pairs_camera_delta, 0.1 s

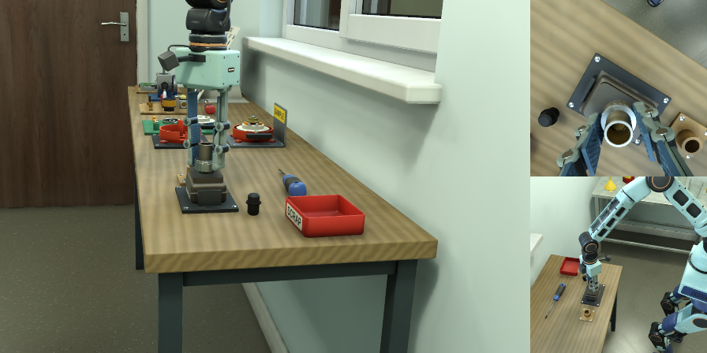R -103 -38 1081, -4 96 27, -86 -17 48, 39. Base. Camera 1139, 4 -96 -26

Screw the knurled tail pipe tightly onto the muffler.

position x=+1 y=+2 z=-1 rotation rx=-1.3 ry=+27.1 rz=+6.9 grip=-11 | base forward=+0 left=+0 turn_left=+0.0
